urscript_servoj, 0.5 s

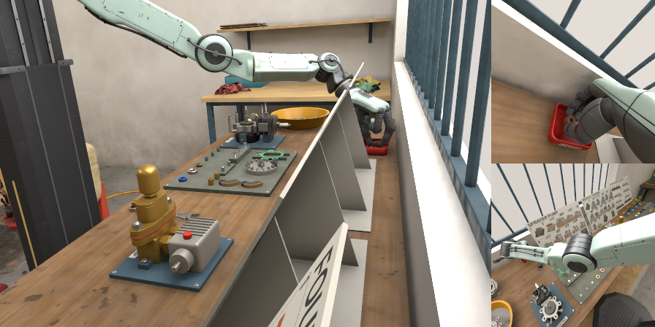R joints -30 51 34 -39 -60 63, 814 305 31, 12 -5 -99, 93 -34 13, 15, tips 20 38 149, 31 72 150, 8 72 150, -14 51 68. Torso joints 640. Base. Camera 818 -872 363, -32 89 -32, 95 31 -7
servoj([-0.5274, 0.8919, 0.5918, -0.6815, -1.0417, 1.1005])
rq_move(221)
set_thumb([0.020, 0.038, 0.149])
set_index([0.031, 0.072, 0.150])
set_middle([0.008, 0.072, 0.150])
set_ring([-0.014, 0.051, 0.068])
set_torso([0.640])
set_base([0.000, 0.000, 0.0000])

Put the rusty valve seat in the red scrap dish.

servoj([-0.5275, 0.8905, 0.5882, -0.6843, -1.0357, 1.1051])
rq_move(251)
set_thumb([0.020, 0.038, 0.148])
set_index([0.031, 0.072, 0.149])
set_middle([0.008, 0.071, 0.149])
set_base([0.000, 0.000, -0.0001])
